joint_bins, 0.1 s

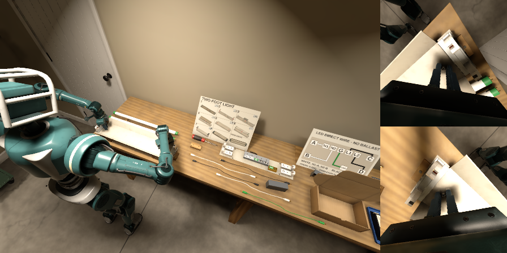R joints 35 66 -50 106 -112 84 160, 397 -358 50, 0 0 -100, -81 59 0, 14. L joints 85 39 -113 109 -102 68 -160, 394 151 51, -2 0 -100, 80 60 -1, 14. Torso joints 492. Base. Camera -146 -749 1050, 61 24 -76, 38 -92 1

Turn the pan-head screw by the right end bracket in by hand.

129 128 125 127 128 126 93 32 126 130 131 128 127 129 161 32 128 128 128 128
